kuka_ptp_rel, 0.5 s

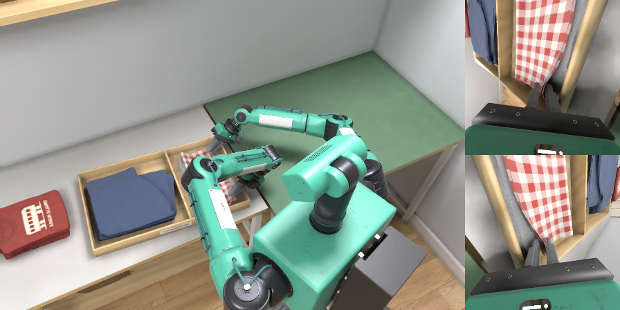R joints 56 44 -65 79 96 -53 -137, 707 -212 823, 26 62 -74, 28 69 67, 14. L joints 88 -24 -120 71 85 -101 73, 487 -127 822, 26 61 -75, -29 -69 -67, 14. Torso joints 618. Base. Camera -161 558 2166, 45 -46 -76, -70 -72 3

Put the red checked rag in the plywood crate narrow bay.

R: PTP_REL {A1 0.43, A2 -0.20, A3 0.02, A4 0.22, A5 -0.28, A6 -0.29, A7 0.71}
L: PTP_REL {A1 0.57, A2 0.62, A3 0.38, A4 0.94, A5 0.10, A6 -0.21, A7 0.13}
